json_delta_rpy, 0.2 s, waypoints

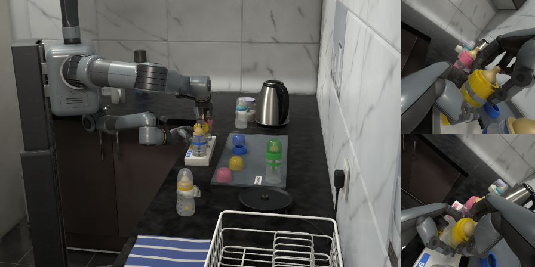R 525 -51 116, -1 1 -100, 37 93 0, 49, tips 15 10 124, 26 75 125, 6 76 125, -13 42 57. L 525 -50 66, 90 -35 -26, -36 -93 -1, 48, tips 16 -12 123, 26 -76 124, 6 -77 124, -14 -43 57. Base. Camera 138 -1927 727, 19 93 -32, 98 -20 -1

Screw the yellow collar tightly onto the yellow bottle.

{"right": {"position": {"x": -3.0, "y": 0.3, "z": -2.2}, "rotation": {"roll": 0.1, "pitch": 0.2, "yaw": -12.5}, "grip": 0.36, "thumb": {"thumb_x": 7.3, "thumb_y": 44.0, "thumb_z": -12.0}, "index": {"index_x": -1.9, "index_y": -22.3, "index_z": -5.9}, "middle": {"middle_x": 0.0, "middle_y": -24.1, "middle_z": -8.1}, "ring": {"ring_x": 0.1, "ring_y": 0.5, "ring_z": 0.0}}, "left": {"position": {"x": 1.3, "y": 0.9, "z": -1.0}, "rotation": {"roll": 0.0, "pitch": 0.1, "yaw": 0.2}, "grip": 0.34, "thumb": {"thumb_x": 5.9, "thumb_y": -44.5, "thumb_z": -13.1}, "index": {"index_x": -1.9, "index_y": 21.3, "index_z": -5.5}, "middle": {"middle_x": 0.0, "middle_y": 20.8, "middle_z": -6.6}, "ring": {"ring_x": 0.2, "ring_y": 0.8, "ring_z": 0.4}}}
